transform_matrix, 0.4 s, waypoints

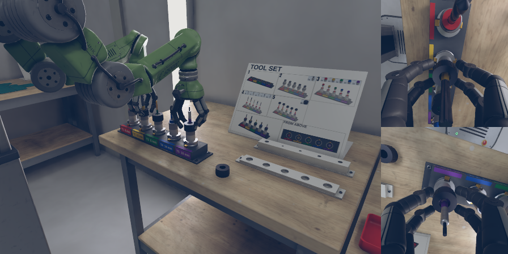R 417 -162 115, 0 0 -100, -29 96 0, 34, tips 18 -25 146, 18 25 146, -18 25 146, -18 -25 146. L 415 84 115, 0 0 -100, 100 7 0, 34, tips 18 26 146, 18 -25 146, -18 -25 146, -18 25 146. Base. Camera -160 -694 425, 68 63 -38, 67 -75 -4
right matrix: -0.958 -0.285 -0.001 0.417 -0.285 0.958 0.004 -0.162 0.000 0.005 -1.000 0.115; gripper: 0.034; thumb: 0.018 -0.025 0.146; index: 0.018 0.025 0.146; middle: -0.018 0.025 0.146; ring: -0.018 -0.025 0.146
left matrix: -0.074 0.997 -0.001 0.415 0.997 0.074 -0.001 0.084 -0.001 -0.001 -1.000 0.115; gripper: 0.034; thumb: 0.018 0.026 0.146; index: 0.018 -0.025 0.146; middle: -0.018 -0.025 0.146; ring: -0.018 0.025 0.146
base: 0.000 0.000 0.000

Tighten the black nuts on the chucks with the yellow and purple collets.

right matrix: -0.411 -0.912 -0.001 0.417 -0.912 0.411 0.003 -0.162 -0.002 0.002 -1.000 0.115; gripper: 0.035
left matrix: -0.803 0.595 0.000 0.415 0.595 0.803 -0.001 0.084 -0.001 -0.001 -1.000 0.115; gripper: 0.035; thumb: 0.019 0.024 0.147; index: 0.018 -0.025 0.147
base: 0.000 0.000 0.001
